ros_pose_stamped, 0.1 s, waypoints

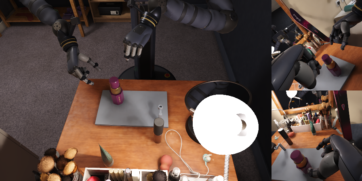R 480 -255 157, 24 69 -69, 94 -34 -2, 39, tips 15 10 124, 15 84 125, 6 44 74, -10 40 66, -21 39 59. L 453 -116 202, 20 -28 -94, -74 58 -33, 0, tips 21 -44 80, 17 -46 124, 6 -44 75, -10 -40 66, -22 -39 59. Camera 991 -106 674, -63 1 -78, 8 100 -5
right_pose: {position: {x: 0.4798, y: -0.2549, z: 0.1569}, orientation: {x: -0.754, y: -0.524, z: -0.320, w: 0.233}}
right_gripper: {position: 0.0389}
right_thumb: {thumb_x: 0.0147, thumb_y: 0.0097, thumb_z: 0.1240}
right_index: {index_x: 0.0149, index_y: 0.0837, index_z: 0.1253}
right_middle: {middle_x: 0.0065, middle_y: 0.0435, middle_z: 0.0743}
right_ring: {ring_x: -0.0099, ring_y: 0.0402, ring_z: 0.0656}
right_little: {little_x: -0.0214, little_y: 0.0391, little_z: 0.0593}
left_pose: {position: {x: 0.4526, y: -0.1163, z: 0.2018}, orientation: {x: -0.423, y: 0.889, z: -0.172, w: 0.032}}
left_gripper: {position: 0.0000}
left_thumb: {thumb_x: 0.0211, thumb_y: -0.0440, thumb_z: 0.0804}
left_index: {index_x: 0.0174, index_y: -0.0463, index_z: 0.1240}
left_middle: {middle_x: 0.0058, middle_y: -0.0437, middle_z: 0.0748}
left_ring: {ring_x: -0.0101, ring_y: -0.0405, ring_z: 0.0659}
left_little: {little_x: -0.0219, little_y: -0.0390, little_z: 0.0594}

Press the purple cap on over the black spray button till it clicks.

right_pose: {position: {x: 0.4797, y: -0.2546, z: 0.1564}, orientation: {x: -0.754, y: -0.524, z: -0.320, w: 0.233}}
right_gripper: {position: 0.0381}
right_thumb: {thumb_x: 0.0145, thumb_y: 0.0103, thumb_z: 0.1240}
right_index: {index_x: 0.0149, index_y: 0.0833, index_z: 0.1253}
right_middle: {middle_x: 0.0065, middle_y: 0.0435, middle_z: 0.0744}
right_ring: {ring_x: -0.0099, ring_y: 0.0404, ring_z: 0.0656}
right_little: {little_x: -0.0208, little_y: 0.0395, little_z: 0.0595}
left_pose: {position: {x: 0.4503, y: -0.1145, z: 0.2022}, orientation: {x: -0.423, y: 0.890, z: -0.170, w: 0.031}}
left_thumb: {thumb_x: 0.0211, thumb_y: -0.0438, thumb_z: 0.0803}
left_index: {index_x: 0.0169, index_y: -0.0479, index_z: 0.1251}
left_middle: {middle_x: 0.0058, middle_y: -0.0437, middle_z: 0.0747}
left_ring: {ring_x: -0.0101, ring_y: -0.0405, ring_z: 0.0658}
left_little: {little_x: -0.0219, little_y: -0.0390, little_z: 0.0593}
